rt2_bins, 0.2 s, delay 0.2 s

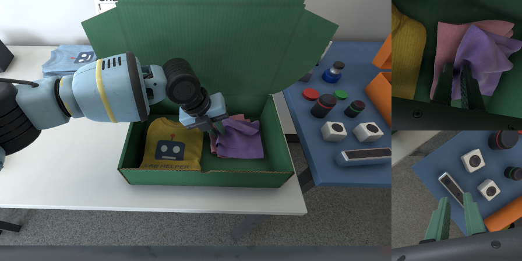R 417 -371 989, 21 1 -98, 92 -35 19, 19. L 515 -62 817, 3 -46 -89, 0 -89 46, 12. Base. Head 0 54. Camera 201 0 1259, 58 0 -81, 0 -100 0

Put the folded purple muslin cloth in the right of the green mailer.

0 128 128 128 128 128 128 211 128 129 128 128 128 129 215 128 128 128 128 128
